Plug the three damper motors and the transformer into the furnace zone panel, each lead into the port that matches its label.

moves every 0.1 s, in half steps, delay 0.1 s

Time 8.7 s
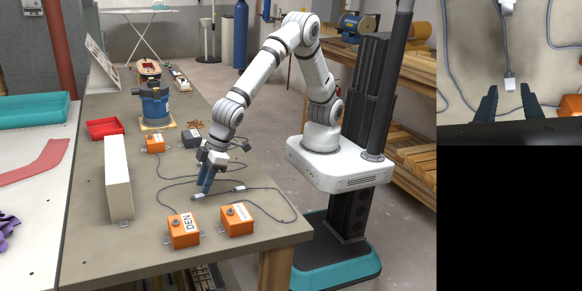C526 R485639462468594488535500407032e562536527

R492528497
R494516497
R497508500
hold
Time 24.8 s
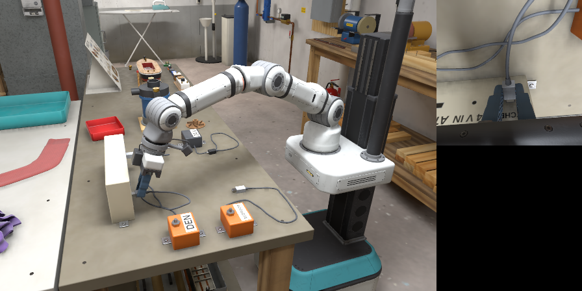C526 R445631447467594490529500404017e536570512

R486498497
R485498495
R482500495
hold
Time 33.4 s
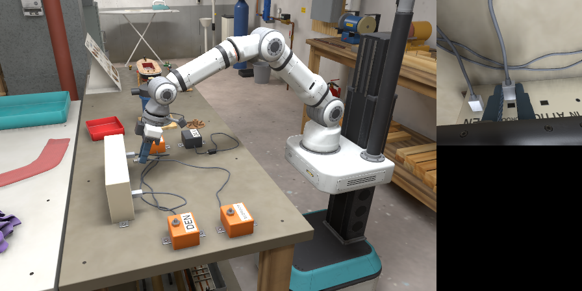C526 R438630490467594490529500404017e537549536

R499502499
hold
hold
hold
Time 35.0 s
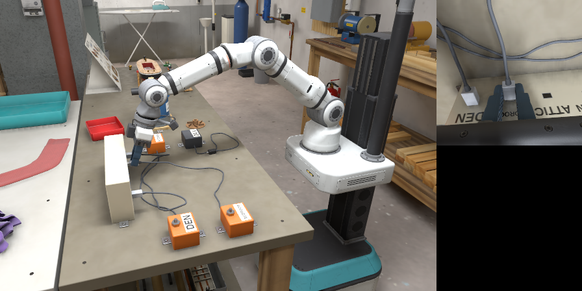C526 R432631488468594490529500404017e532555534

R485500495
R480500494
hold
hold
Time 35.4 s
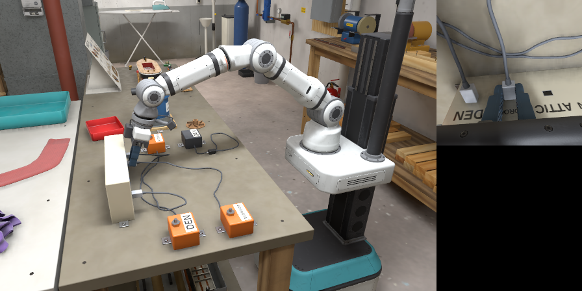C526 R430631488468594490529500404017e531558533

R496500498
R501500501
R503500500
hold
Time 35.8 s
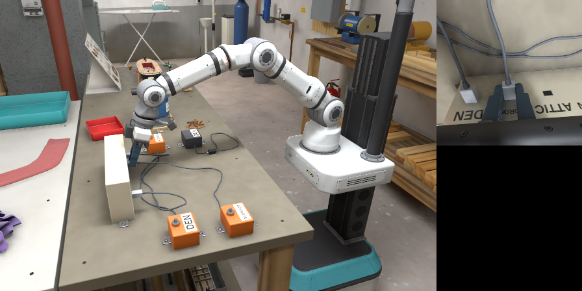C526 R430631488467594489529499404017e532557534

R503500500
hold
hold
R503500500501500499515
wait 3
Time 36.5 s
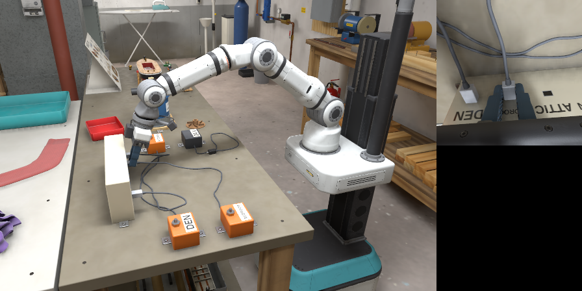C526 R431631488467594490529500404022e532556534

hold
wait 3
R506488503
R515472508
R532458520
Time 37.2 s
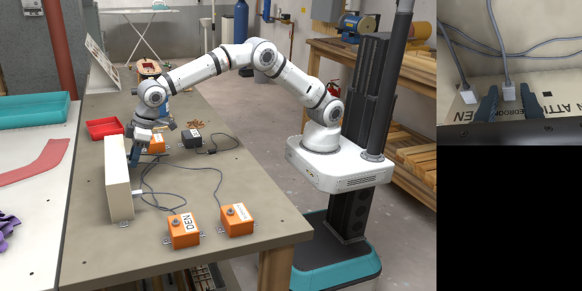C526 R431630488467594490529500404032e532556534

R548456532
R563468545500498500500
R574486554500496500500
R580498560500496500500
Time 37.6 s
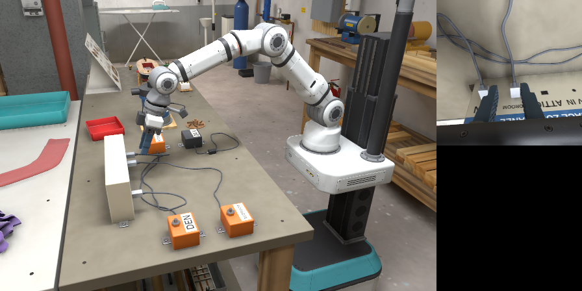C526 R441622494467594490530500405032e542544539

R581502561500496500500
R580504560501494499500
R578504561
R578504561500496497500
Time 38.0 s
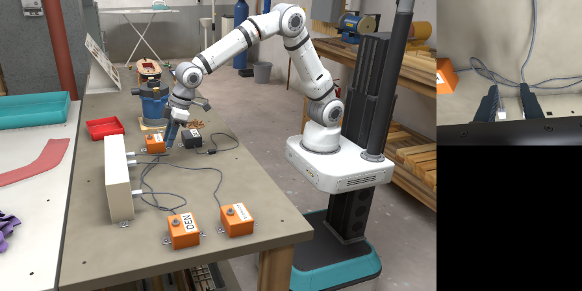C526 R459622507467594488534500406032e556531548

R578504561499496499500
R578506561500496500500
R577512560501496499500
R573522555501496499500
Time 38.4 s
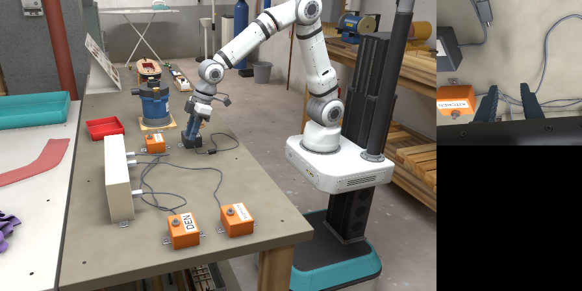C526 R476624520467594487536499407032e571523557

R566532551501496499500
R555534542501496499500
R541532533
R529524522500498500500
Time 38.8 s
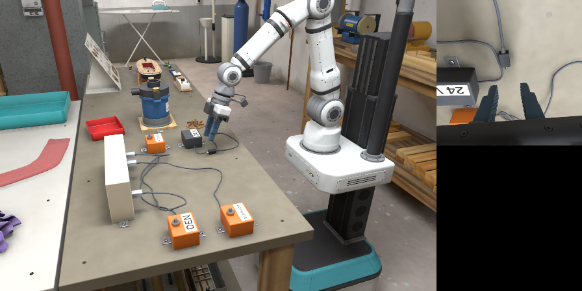C526 R491630531468594486539500408032e580519562

R519516515
R510508507
hold
hold
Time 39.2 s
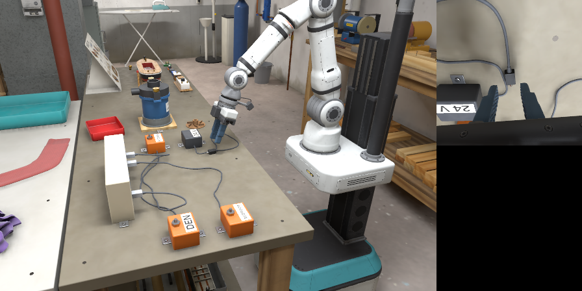C526 R495634534468594486540500408032e582519563

hold
R497514497500498500500
R493530495
R489540494501498499500
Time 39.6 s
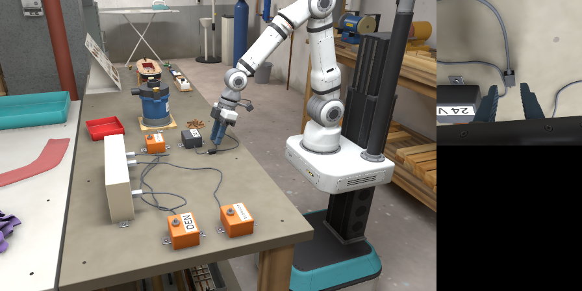C526 R495636534468594486541500409032e581519563

R490538493
R493528495
R496518498
R497508500
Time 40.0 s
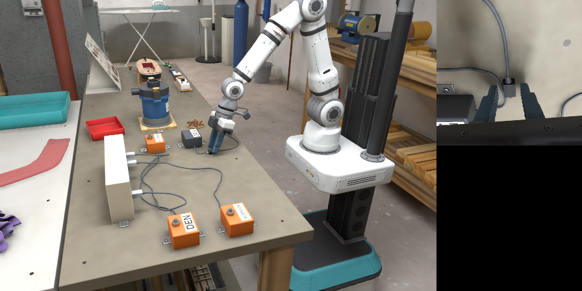C526 R493643533469594486542500409032e574521560

hold
hold
R500500500500500500468
hold
hold
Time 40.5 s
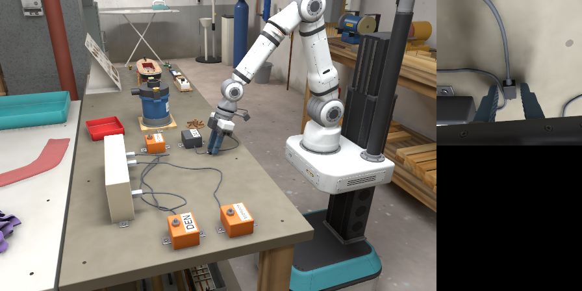C526 R493644533469594486542500409031e573522560

hold
hold
hold
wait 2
R500486497
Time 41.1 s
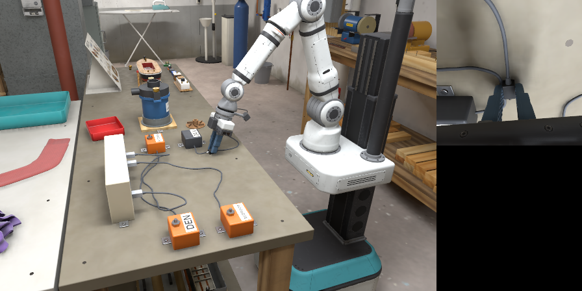C526 R493644533469594486542500409017e573522560

R497466494
R492440488
R487424480
R478424461
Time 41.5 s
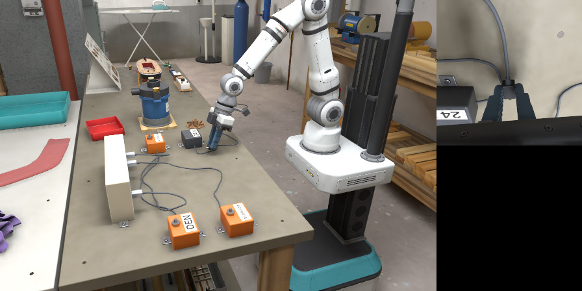C526 R492637531469594486542500409017e577520561

R466436439500502500500
R454462423500504500500
R448488412499506501500
R446500409499506501500
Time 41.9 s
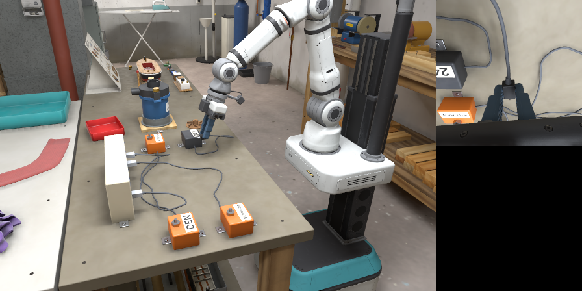C526 R485623520469594487540501408017e577521558

R447500407499504501500
R447498407497504500500
R447500407499506501500
R446500409500506500500
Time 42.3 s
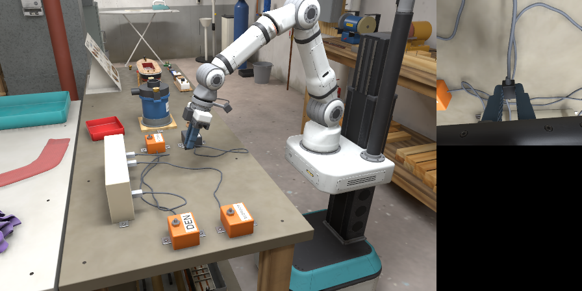C526 R472623500468594488536500407017e564527547

R446500409499504501500
R446500409499504501500
R447500407499504501500
R447508416499504501500
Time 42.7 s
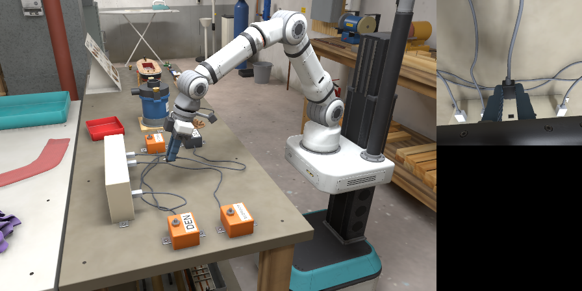C526 R460623480468594489532500405017e552538535

R451516429499504501500
R455524449
R465530467
R475526485
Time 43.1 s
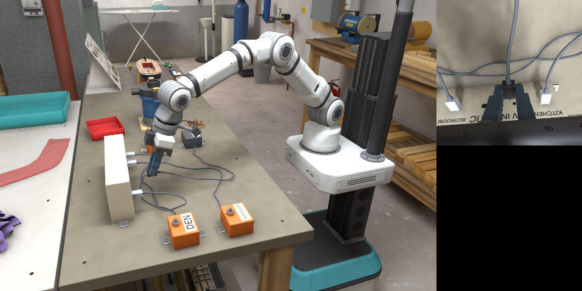C526 R449626464467594490530500404017e542552524

R485516492
R494506497
hold
hold
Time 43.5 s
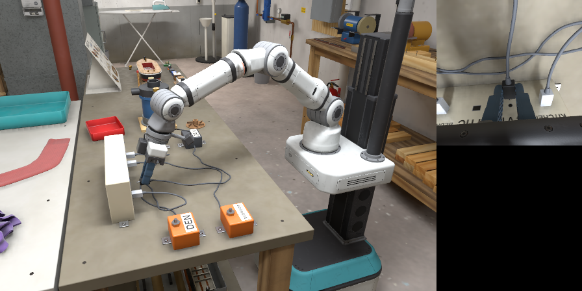C526 R445631462467594489530500405017e539557521

hold
R499500501
R496498501
R493498498
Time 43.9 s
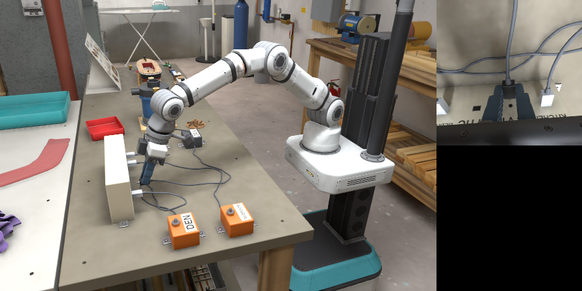C526 R445631462467594489530500405017e539557522

R492498497
R492500497
R489500497
R489500497
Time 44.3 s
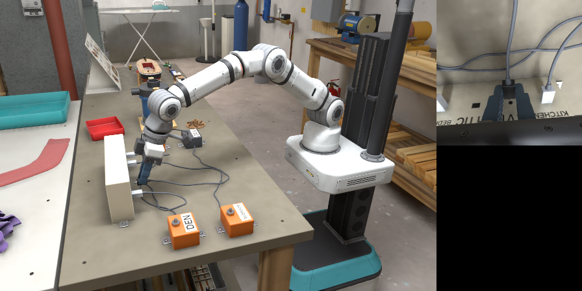C526 R443630461467594489530500405017e537559521

R492500497
R492498497
R490498498
R489500497
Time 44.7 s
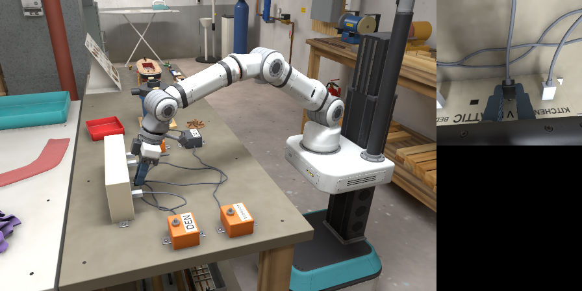C526 R441630461467594490530500404017e536562520

R487498495
R487498495
R485498495
R483500494
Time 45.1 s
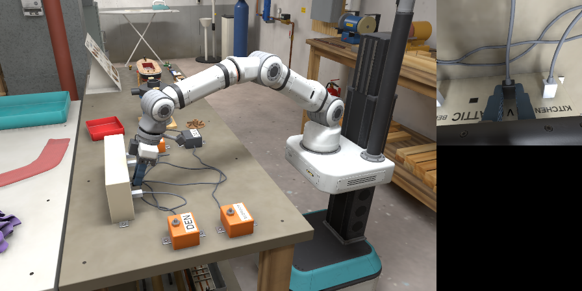C526 R440630460468594490530500404017e534565519

R483500494
hold
hold
R497498497
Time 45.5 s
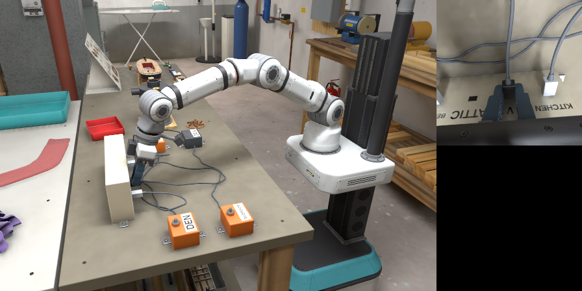C526 R439630460468594490529500404017e533566519

R503500500
hold
R503498500500500500500
hold
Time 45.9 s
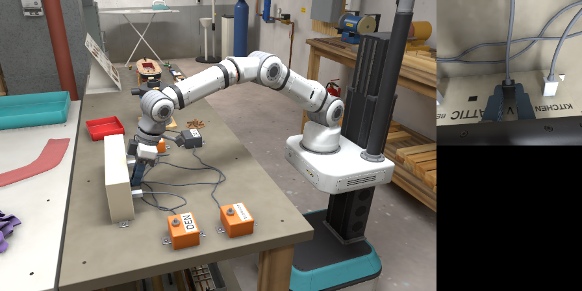C526 R439631460467594489530500404017e534564520

hold
R503498500500500500515
hold
hold
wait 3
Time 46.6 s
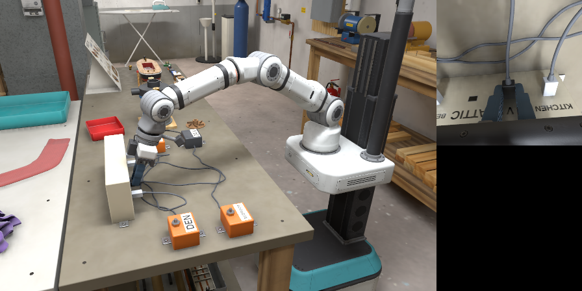C526 R439630460467594490529500404021e534565519

hold
hold
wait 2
R504488502
R513474505500500500540
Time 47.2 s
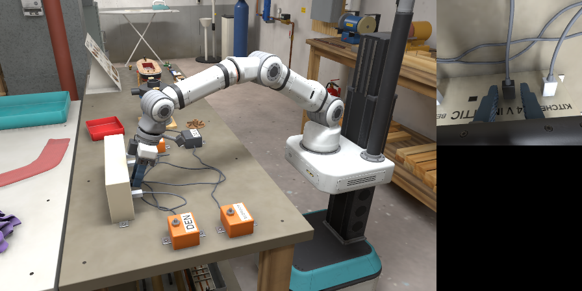C526 R439630460467594490529500404032e534564519

R525456512500500500540
R536442518500500500540
R551440529500500500540
R562446538500500500540
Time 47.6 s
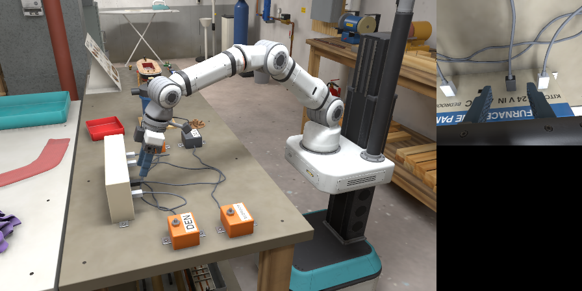C526 R445620463467594490529500404055e539556522

R568454544500500500540
R569460545501500499540
R570462547501500499533
R570460547
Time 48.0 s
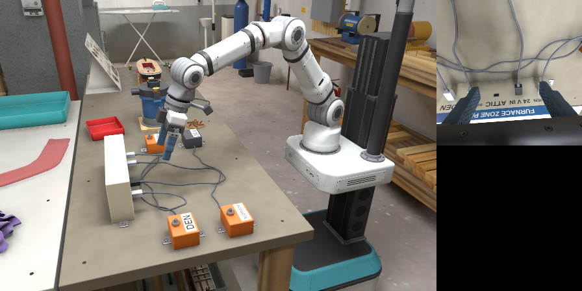C526 R460611472467594490530500404091e552540531

R569462545
R566464542
R556468538
R547474533
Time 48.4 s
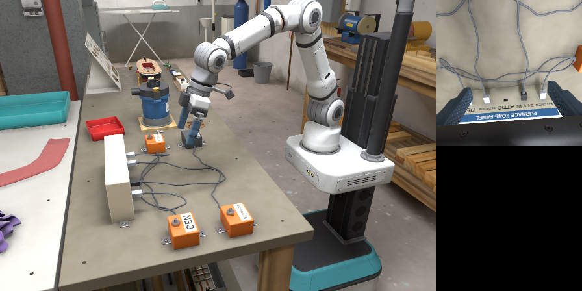C526 R475603482466594489530500404110e566528541

R534482523
R522488515
R511494506
R503498503
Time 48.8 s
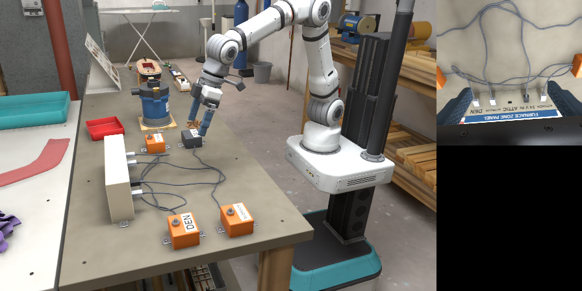C526 R482599486467594490530500404110e574524547

hold
hold
hold
hold
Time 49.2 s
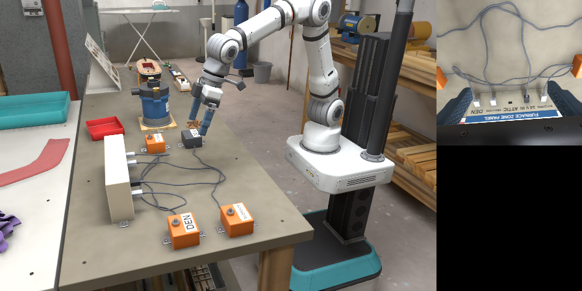C526 R482599486467594490529500404110e574524547

hold
hold
hold
hold
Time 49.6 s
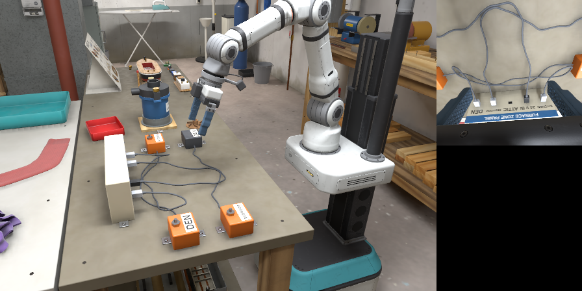C526 R482599486467594490529500404110e574524547

done
